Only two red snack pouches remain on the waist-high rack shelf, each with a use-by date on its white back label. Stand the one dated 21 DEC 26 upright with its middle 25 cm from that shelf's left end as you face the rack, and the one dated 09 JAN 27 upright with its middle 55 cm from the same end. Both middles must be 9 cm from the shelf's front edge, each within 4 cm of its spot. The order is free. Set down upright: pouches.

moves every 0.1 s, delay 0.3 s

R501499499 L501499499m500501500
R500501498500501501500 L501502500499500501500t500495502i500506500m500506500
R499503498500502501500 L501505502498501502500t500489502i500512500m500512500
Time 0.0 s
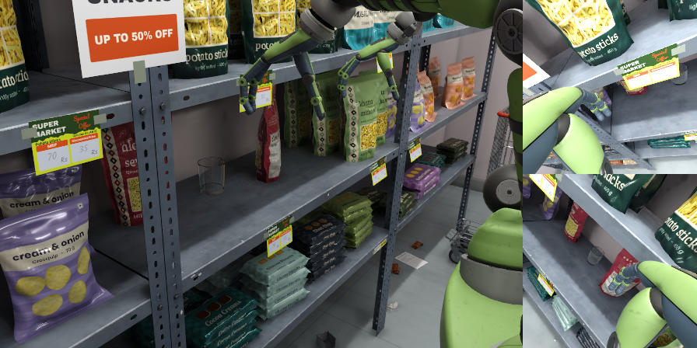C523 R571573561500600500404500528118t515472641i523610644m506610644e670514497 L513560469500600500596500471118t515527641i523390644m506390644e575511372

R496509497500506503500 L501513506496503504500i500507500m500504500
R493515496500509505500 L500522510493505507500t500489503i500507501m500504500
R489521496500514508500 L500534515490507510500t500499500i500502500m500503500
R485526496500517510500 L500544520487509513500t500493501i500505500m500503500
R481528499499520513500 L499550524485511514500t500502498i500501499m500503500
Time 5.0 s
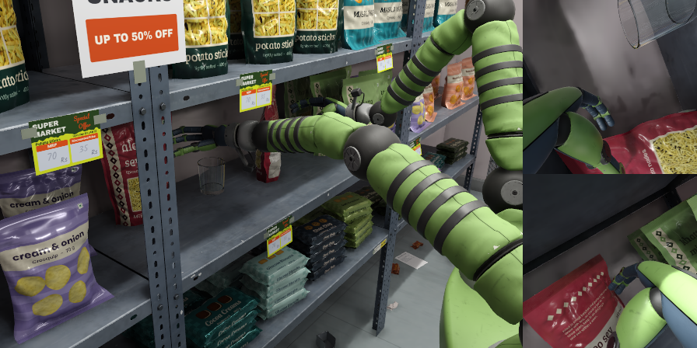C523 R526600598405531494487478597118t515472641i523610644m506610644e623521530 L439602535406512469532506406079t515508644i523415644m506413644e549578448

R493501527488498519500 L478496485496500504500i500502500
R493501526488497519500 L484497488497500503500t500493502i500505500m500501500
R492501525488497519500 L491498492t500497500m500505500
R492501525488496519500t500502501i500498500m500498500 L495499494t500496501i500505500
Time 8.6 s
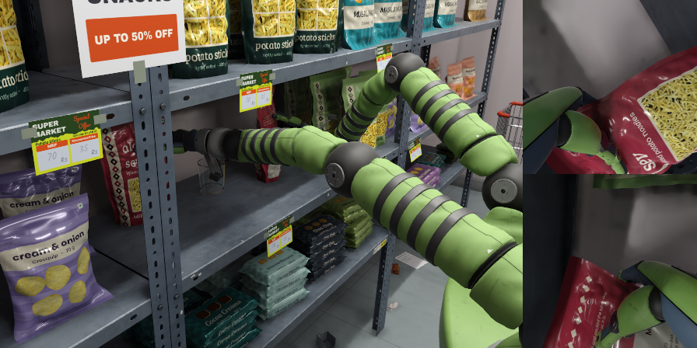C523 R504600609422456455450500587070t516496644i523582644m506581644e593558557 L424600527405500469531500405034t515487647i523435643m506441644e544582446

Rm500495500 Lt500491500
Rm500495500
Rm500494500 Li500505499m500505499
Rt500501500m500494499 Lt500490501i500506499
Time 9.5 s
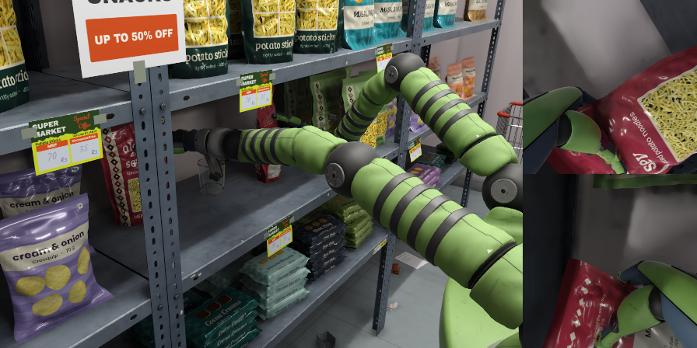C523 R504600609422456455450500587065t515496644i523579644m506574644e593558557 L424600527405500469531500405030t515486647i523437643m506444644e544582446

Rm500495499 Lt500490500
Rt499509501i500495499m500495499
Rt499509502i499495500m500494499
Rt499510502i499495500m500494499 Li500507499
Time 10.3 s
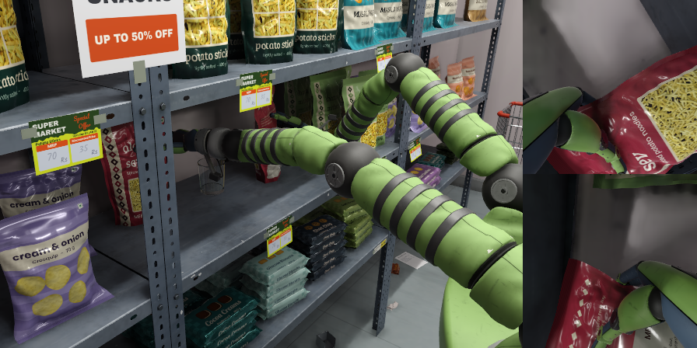C523 R504600609422456455450500587049t515506647i523570643m506569643e593558557 L424600527405500469531500405028t515485647i523437644m506445643e544582446

Rt500509501i499495499
Rm500494499
Rt500509501
Ri500496500m500494499 L502499497
Rt500509501
Rt499510501i500496499
Ri500496499m500494499
Ri500496499
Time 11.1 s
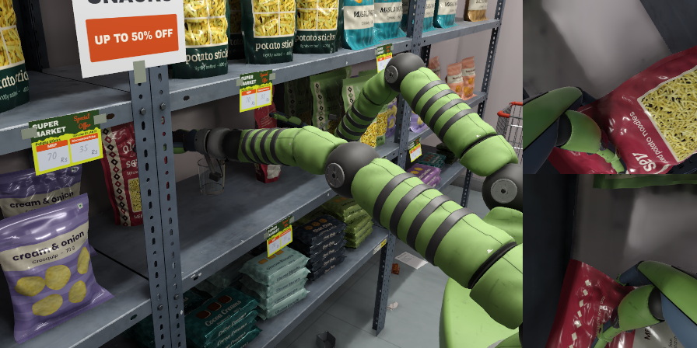C523 R504600609422456455450500587043t516508647i523567643m506566644e593558557 L424600527405500469531500405027t515484647i523438643m506446644e544581446

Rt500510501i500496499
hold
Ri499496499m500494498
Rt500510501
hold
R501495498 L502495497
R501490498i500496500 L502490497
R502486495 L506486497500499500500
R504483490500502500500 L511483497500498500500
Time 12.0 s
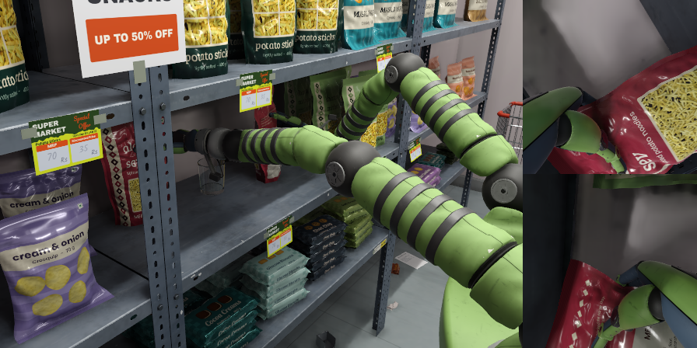C523 R504600609422456455450500587040t516510647i522566642m506564644e593558557 L424600527405500469531500405027t515484647i523438643m506446644e544581446

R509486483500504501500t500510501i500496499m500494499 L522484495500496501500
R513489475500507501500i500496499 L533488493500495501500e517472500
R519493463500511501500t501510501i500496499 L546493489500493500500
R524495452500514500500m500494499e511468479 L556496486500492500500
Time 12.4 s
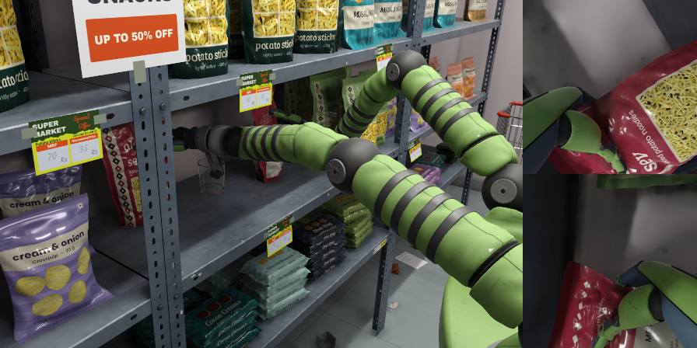C523 R504597608422457456451500587037t514511647i522564643m506564643e594553555 L426597527405500468532500405027t516484647i523438643m506446644e546577445

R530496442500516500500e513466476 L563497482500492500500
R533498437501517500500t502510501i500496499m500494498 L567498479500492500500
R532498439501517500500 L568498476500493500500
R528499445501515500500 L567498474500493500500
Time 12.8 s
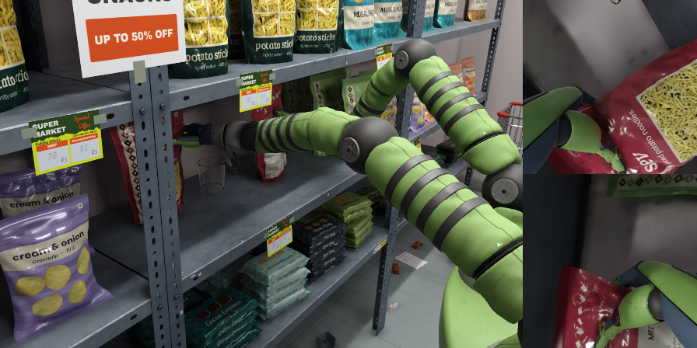C523 R510595598417456465461500592035t513513647i523563642m506562644e598544549 L439595524407500462538500407027t516484647i523438643m506446644e554565445

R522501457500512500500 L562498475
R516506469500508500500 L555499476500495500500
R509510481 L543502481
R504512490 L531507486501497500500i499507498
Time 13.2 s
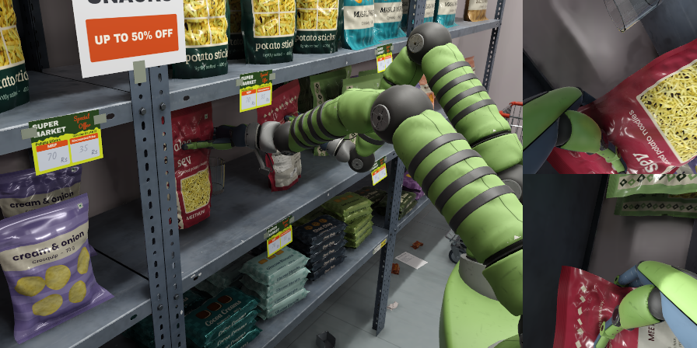C523 R519595582412457480478500598033t513513647i523562642m507561644e602536543 L460595518410500456544500410027t516484647i523438643m506446644e566551443

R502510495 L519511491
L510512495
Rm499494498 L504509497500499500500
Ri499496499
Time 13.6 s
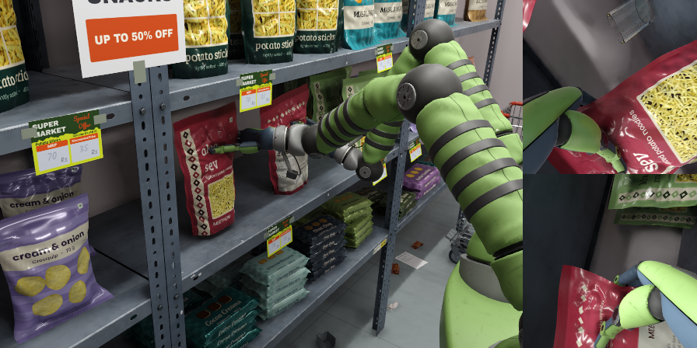C523 R522598576411457485483500599033t513514647i523562642m507561644e601537543 L473596513412500453547500412027t516484647i523438643m506446644e572546442

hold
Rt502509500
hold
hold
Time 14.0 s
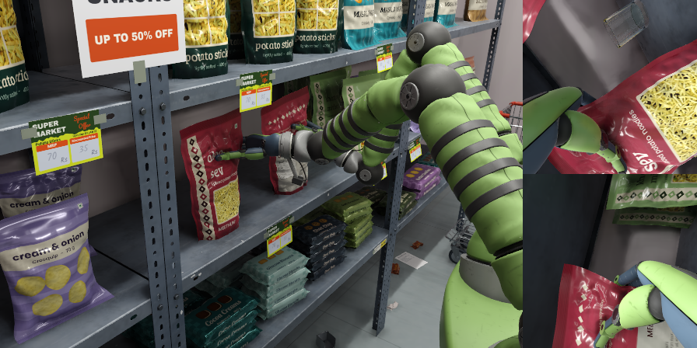C523 R523599576411456485483499599032t514515647i523562642m507561644e600538544 L475599512412500452548500412027t516484647i523438643m506446644e573547443

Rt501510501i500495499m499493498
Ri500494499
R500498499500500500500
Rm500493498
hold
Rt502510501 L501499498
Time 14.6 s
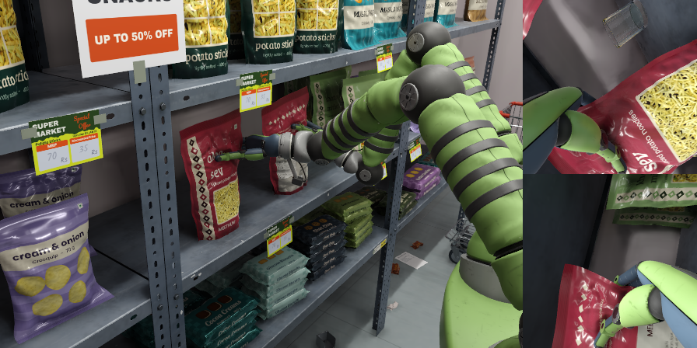C523 R523599576411456485483499599030t514516647i523561642m506561644e600538544 L475599512412500452548500412027t516484647i523438643m506446644e573547443

hold
R501500498t501509501i499496500m499495498 Lt500492500i499506498m500502498
Rt501501501i499503501m499503499 Lt499499500i499498500m500493500
Rt501493499i500512501m499512499 Lt499507499i500490500m500482500
Rt501490499i500514501m500515499 Lt499511499i500487500m500482500
Rt501490498i500512500m500513499 Lt500510499i500489500m500485500
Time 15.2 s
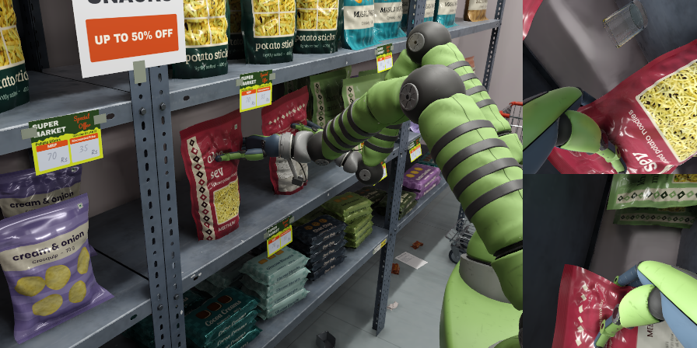C523 R523599576411456485484499599032t514515647i523562643m506562645e600538544 L475599512412500452548500412029t516484647i523436644m506444644e573547443

Rt500495499i500507499m500508499 Li500492500m500493500
Rm500504500
hold
R502499500t500493499i500507500m500507500 L502500500t500505499i500494500m500494500
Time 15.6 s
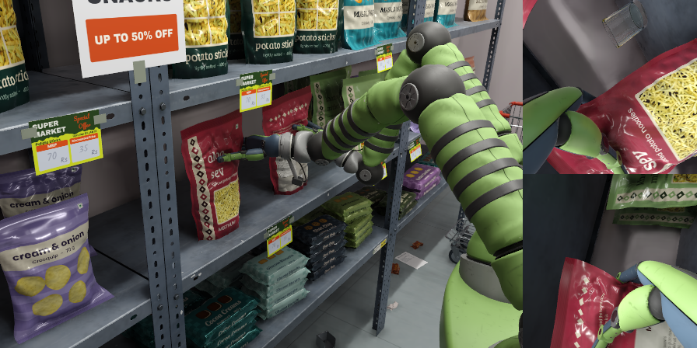C523 R523599576411456485483499599058t515506646i523578644m506578643e600538544 L475599512412500452548500412057t515495646i523422644m506424644e573547443

R505500503500500499500t500488498i500513500m500513499 L505500504t500511498i500487500m500489500
R512500508500500498500t500484498i499520500m500519499 L511501510500501500500t500515497i499481499m500485500
R520498514500500496500t500488498i499517499m500516499 L518501517500502500500t500512498i499484499m500488500
R531496519500500494500i499511499m500506500 L528503523500503501500i500496500
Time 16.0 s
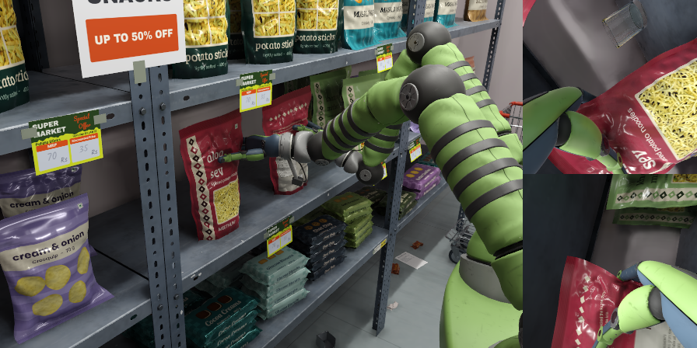C523 R523599577411457485483499599073t515499645i523587643m506587643e601538544 L475600513412500452548500412070t515500645i523414644m506418644e573547443

R543495524501500492500i500504500m500496501 L538506527500504501500i501504501
R554496526502500489500i500495501m500494501 L550509525500504500500
R563498525502500487500i501491501 L561510517500503500500i500503500
R569499522502501486500 L569507505
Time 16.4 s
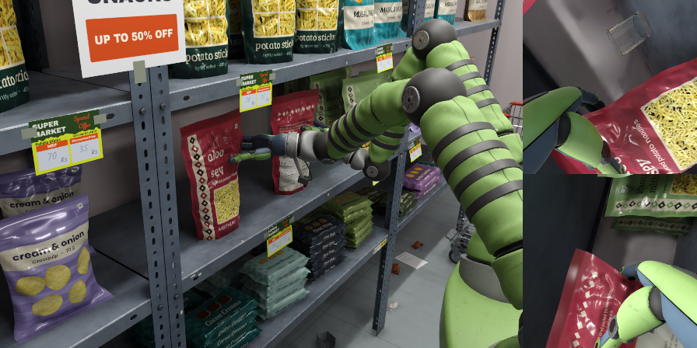C523 R530599582409461485483500599098t515488646i522604643m506599643e607535544 L482601519411499454546500411093t515512643i523403644m506406644e576550446

R573500518502501485500i500496500m500499500 L573503492500500500500
R575501515502502484500t500498499 L569500483500498500500
R575501512502502483500 L561496478
R572501509502502484500t501503498 L550497479500497500500
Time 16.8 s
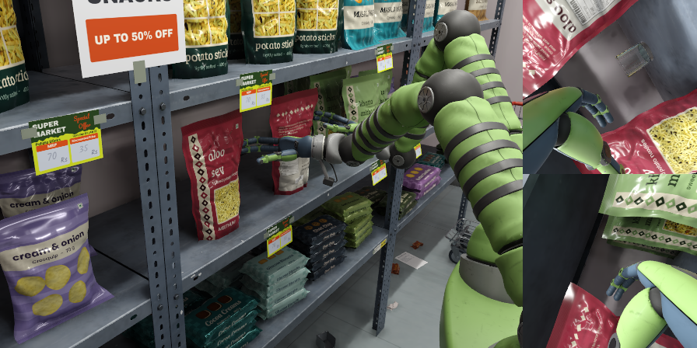C523 R549600590405475484484500599093t515487643i523595644m506595644e620530542 L501604524410499457543500410092t515512643i523406644m506406644e585549448

R565501507502502486500 L537496483
R553501505502501488500 L524497488
R539501503501501491500 L513498493
R525500501501501494500
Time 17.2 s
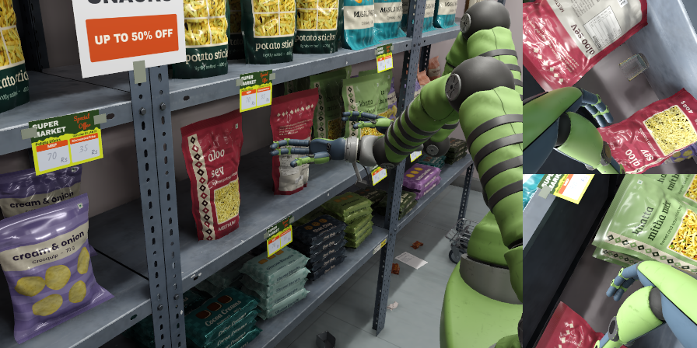C523 R571601595401491486486500599093t515487642i523595643m506595644e632524537 L518603518411499455545500411092t515512643i523406644m506406644e594543445

R514500500
hold
hold
hold
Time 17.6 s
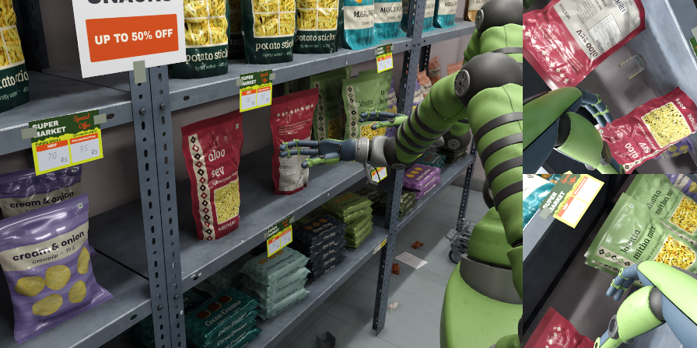C523 R581603596401500487487500599092t515487642i523595643m506595644e637523535 L521602517411499454546500411092t515512643i523406644m506406644e596542445

hold
hold
hold
L500499500
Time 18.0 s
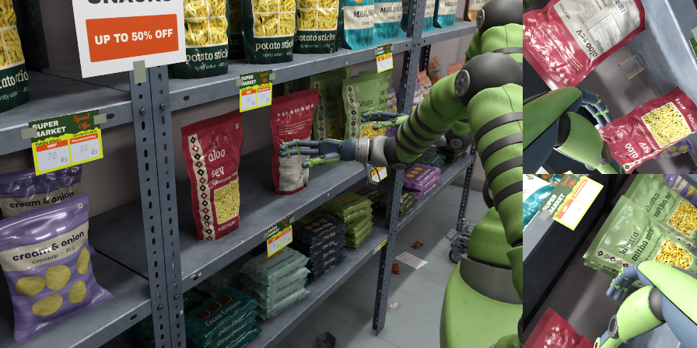C523 R582603597401500487487500599092t515487643i523595643m506595644e637523535 L521602517411499454546500411092t515512643i523406644m506406644e596542445

hold
hold
L500499499
hold
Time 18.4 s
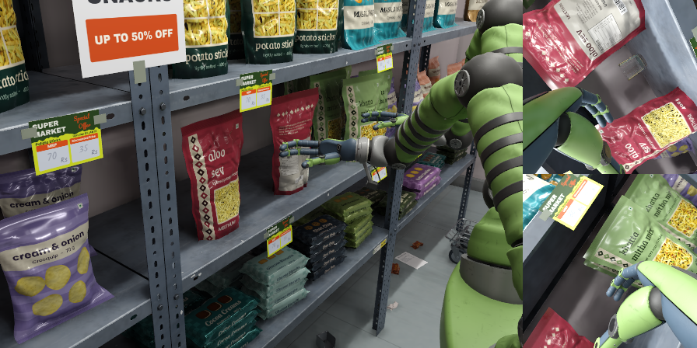C523 R582603597401500487487500599092t515487642i523595643m506595644e637523535 L521602517411499454546500411092t515512643i523406644m506406644e596543445

hold
hold
hold
hold
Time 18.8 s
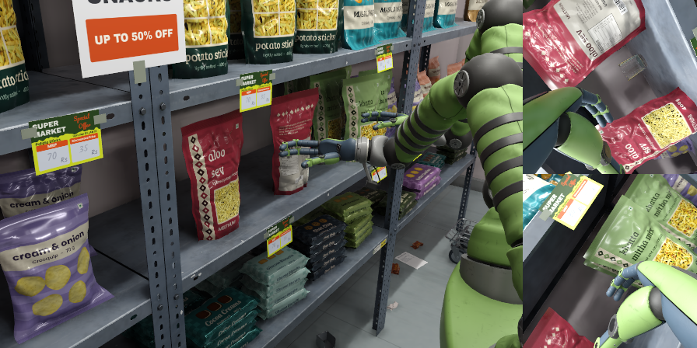C523 R581603597401500487487500599092t515488643i523595643m506595644e637523535 L521603517411499454546500411092t515512643i523406644m506406644e596543445

hold
hold
hold
hold
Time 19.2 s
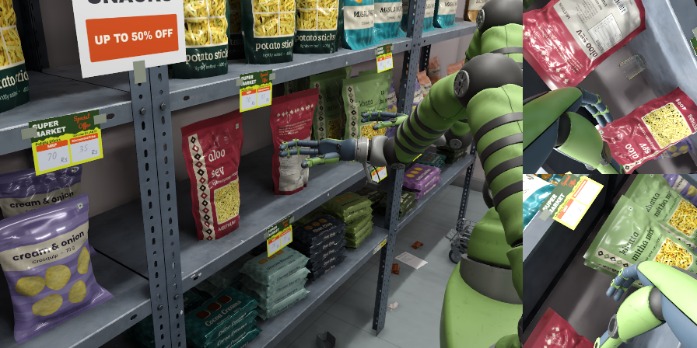C523 R581603597401500487487500599092t515487642i523595643m506595644e637523535 L521602517411499454546500411092t515512643i523406644m506406644e596543445

done
